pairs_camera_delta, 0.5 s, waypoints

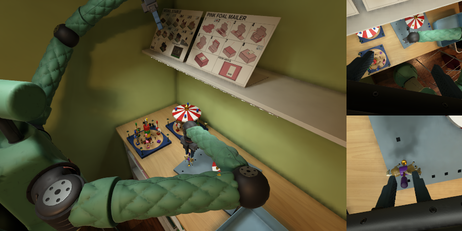R 103 243 1112, 4 82 57, 71 38 -59, 30. L -61 -418 833, 36 83 43, 5 45 -89, 110. Base. Camera 968, -4 -82 -58

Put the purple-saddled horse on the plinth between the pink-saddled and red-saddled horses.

R: position x=-1 y=+0 z=-1 rotation rx=+0.1 ry=+0.0 rz=-0.1 grip=-30 | L: position x=-1 y=+0 z=-1 rotation rx=+0.0 ry=+0.0 rz=-0.1
